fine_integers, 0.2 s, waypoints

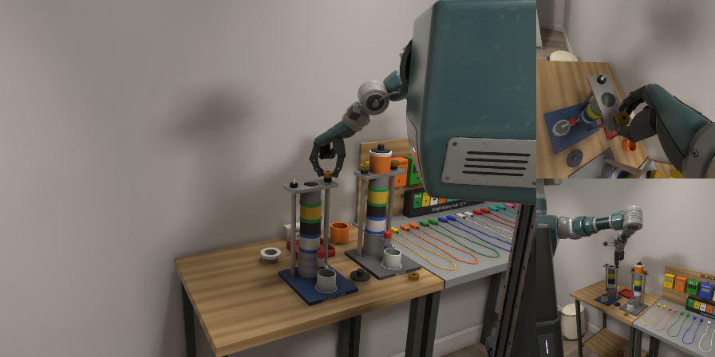R 257 -470 300, -1 0 -100, 98 -22 -1, 24, tips 15 26 125, 24 65 126, 6 66 126, -10 41 66, -22 39 60. Base. Camera 169 578 595, 22 -93 -29, -97 -23 -1
25677,-46993,29974,-24454,-19599,78,2423,1529,2609,12498,2404,6466,12574,621,6598,12568,-984,4072,6571,-2150,3876,5991,0,0,0

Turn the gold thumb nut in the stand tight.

25683,-47039,29862,-26579,-16584,49,704,1629,4609,11798,2204,5666,12274,621,5798,12168,-984,4072,6271,-2050,3875,5691,-4,2,0
